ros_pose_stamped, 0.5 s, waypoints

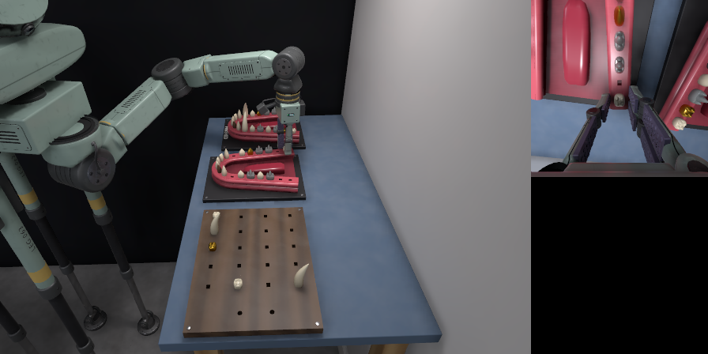R 700 260 47, 0 0 -100, -30 95 0, 29. Camera 770 -622 584, -12 80 -59, 99 14 -1
pose: {position: {x: 0.6998, y: 0.2602, z: 0.0468}, orientation: {x: 0.153, y: -0.988, z: 0.001, w: 0.000}}
gripper: {position: 0.0293}

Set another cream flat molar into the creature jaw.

pose: {position: {x: 0.6996, y: 0.2596, z: 0.0675}, orientation: {x: 0.157, y: -0.988, z: 0.002, w: 0.000}}
gripper: {position: 0.0297}
